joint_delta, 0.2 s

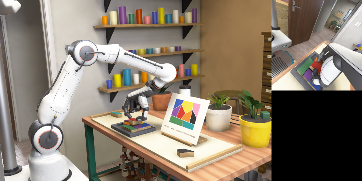R joints 6 23 89 -6 117 -155, 515 63 67, -21 2 -98, -29 95 9, 19, tips 24 38 154, 24 92 157, 9 64 89, -14 60 80, -31 60 72. Torso joints 385. Base. Camera -204 -1054 483, 54 82 -20, 83 -56 -4

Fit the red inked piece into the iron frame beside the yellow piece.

R502490511514474499485t500506498i501494498m500500500r500500500l501500500 B500500500
